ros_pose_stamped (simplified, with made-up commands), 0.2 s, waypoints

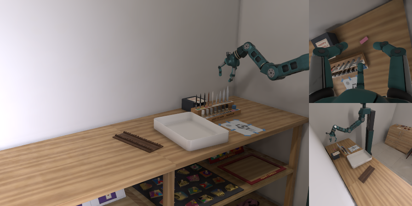R 714 227 215, 32 11 -94, -45 -85 -25, 73, tips 0 -45 152, 39 22 152, -39 23 152. Base. Camera -1416 1217 747, 93 -22 -30, -23 -97 0
pose: {position: {x: 0.7138, y: 0.2267, z: 0.2154}, orientation: {x: -0.953, y: 0.252, z: -0.141, w: 0.096}}
gripper: {position: 0.0732}
thumb: {thumb_x: 0.0000, thumb_y: -0.0448, thumb_z: 0.1523}
index: {index_x: 0.0387, index_y: 0.0223, index_z: 0.1523}
middle: {middle_x: -0.0391, middle_y: 0.0226, middle_z: 0.1524}
base: {forward: 0.0000, left: 0.0000, turn_left: 0.000}

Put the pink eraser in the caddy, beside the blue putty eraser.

pose: {position: {x: 0.7422, y: 0.2356, z: 0.1946}, orientation: {x: -0.914, y: 0.367, z: -0.097, w: 0.145}}
gripper: {position: 0.0731}
thumb: {thumb_x: 0.0000, thumb_y: -0.0444, thumb_z: 0.1523}
index: {index_x: 0.0388, index_y: 0.0226, index_z: 0.1524}
middle: {middle_x: -0.0387, middle_y: 0.0220, middle_z: 0.1524}
